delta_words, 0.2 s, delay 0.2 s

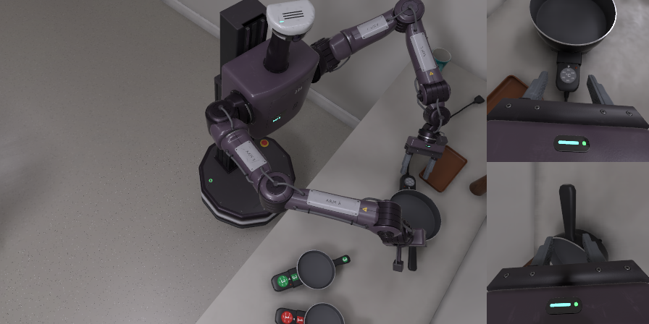R 578 1073 277, 62 78 5, -78 61 16, 50. L 655 1096 528, -15 72 -68, -98 0 22, 68. Base. Camera 1987, 5 89 45, 100 -5 0

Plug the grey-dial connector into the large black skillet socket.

R left 37 up 70 near 3 tipaway 0 L right 8 up 67 away 40 tipaway 0 B500500500
